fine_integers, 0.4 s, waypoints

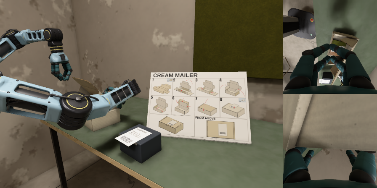R 592 -54 114, 0 91 -42, -54 36 76, 90, tips 19 -53 131, 19 53 131, -19 53 131, -19 -53 131. L 406 103 247, 5 -5 -100, 97 22 4, 0, tips 18 6 131, 19 -7 131, -19 -5 131, -19 8 131. Base. Camera 149 -837 374, 63 74 -26, 75 -66 -4
59156,-5427,11381,-6773,23258,14793,8967,1878,-5291,13117,1857,5296,13134,-1857,5303,13117,-1857,-5259,13123,40554,10280,24718,19180,23970,-106,0,1830,560,13100,1857,-698,13110,-1857,-480,13137,-1857,798,13104,0,0,0

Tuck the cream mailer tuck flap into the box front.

59142,-5420,11349,-6796,23243,14771,8922,1874,-5260,13110,1857,5302,13033,-1857,5328,13113,-1857,-5280,13120,40125,4894,25648,22155,22263,7,0,1830,305,12998,1857,-250,12911,-1857,-81,12938,-1857,381,12917,5,-25,-3
